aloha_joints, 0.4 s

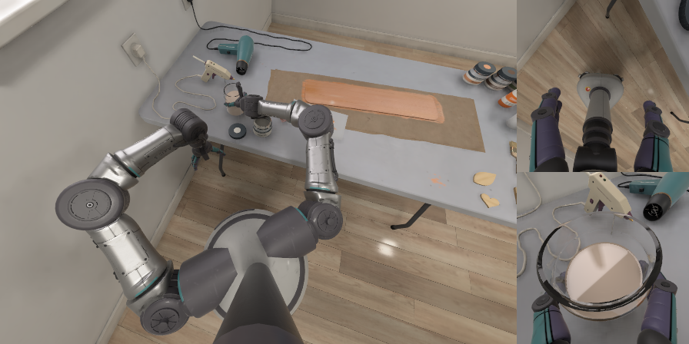R joints 109 34 54 75 57 28 -23, 560 -188 64, 84 9 -54, 11 -99 1, 73, tips 0 -43 97, 8 42 97, -8 42 97. L joints 123 10 72 86 124 83 -21, 327 2 102, 0 0 -100, 0 -100 0, 83, tips 0 50 96, 8 -49 97, -8 -49 97. Torso joints 122. Camera 33 -27 596, 35 -18 -92, -45 -89 0
[2.150, 0.167, 1.259, 1.496, 2.160, 1.441, -0.372, 1.00, 0.000, 0.050, 0.096, 0.008, -0.049, 0.097, -0.008, -0.049, 0.097, 1.903, 0.587, 0.951, 1.316, 1.001, 0.483, -0.407, 0.88, 0.000, -0.043, 0.097, 0.008, 0.042, 0.097, -0.008, 0.042, 0.097, 0.122]

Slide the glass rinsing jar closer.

[2.151, 0.167, 1.259, 1.498, 2.160, 1.440, -0.371, 1.00, 0.000, 0.050, 0.096, 0.008, -0.049, 0.097, -0.008, -0.049, 0.097, 1.919, 0.574, 0.988, 1.445, 0.876, 0.599, -0.252, 0.71, 0.000, -0.011, 0.095, 0.008, 0.017, 0.098, -0.008, 0.017, 0.098, 0.122]
